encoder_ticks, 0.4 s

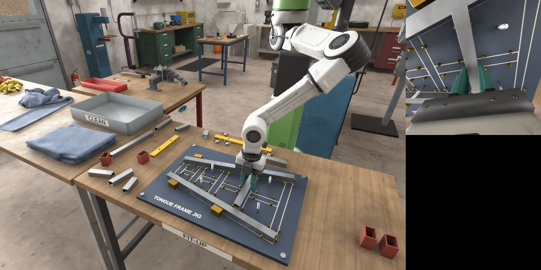R joints -42 94 136 113 108 46 103, 778 27 62, 1 0 -100, 0 100 0, 25. Torso joints 540. Base. Camera 1439 200 658, -76 -42 -50, -48 88 -1
1572,3120,3596,3335,3274,2574,3223,25,540,0,0,2048

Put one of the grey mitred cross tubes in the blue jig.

1554,3074,3571,3321,3301,2614,3234,0,541,0,0,2048
